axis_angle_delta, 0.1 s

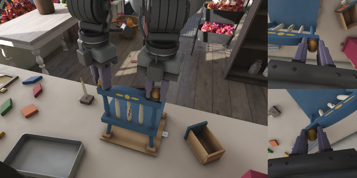R 508 -71 272, 0 0 -100, 44 90 0, 26. L 506 87 272, 0 0 -100, 6 100 0, 26. Base. Camera 830 139 587, -69 -25 -68, -33 94 -1

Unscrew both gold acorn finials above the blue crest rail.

right position: 0.0 0.0 0.3; rotation: 0.04 0.04 1.00 2.0; gripper: 0.0
left position: 0.0 0.0 0.3; rotation: -0.01 0.00 1.00 2.3; gripper: 0.0
base: 0.0 0.0 0.0
